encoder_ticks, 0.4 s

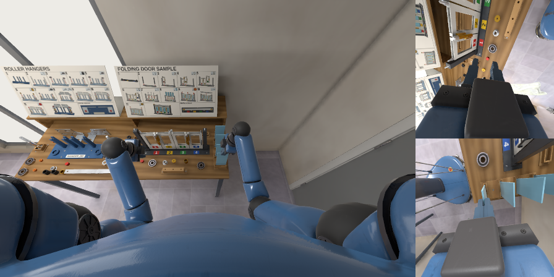R joints -10 8 103 15 -107 -76, 471 -87 215, 0 26 -97, 100 1 0, 3. L joints 22 -4 130 9 -104 -108, 435 324 293, 39 0 -92, -92 -1 -39, 30. Torso joints 845. Base. Head 0 58. Camera 100 0 956, 53 0 -85, 0 -100 0
1931,2139,3214,2224,828,1188,3,2301,1997,3528,2150,865,820,30,845,0,0,2048,2048,2708

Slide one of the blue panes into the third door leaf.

1903,2101,3289,2226,798,1226,0,2301,1998,3526,2150,865,820,30,845,0,0,2048,2047,2708
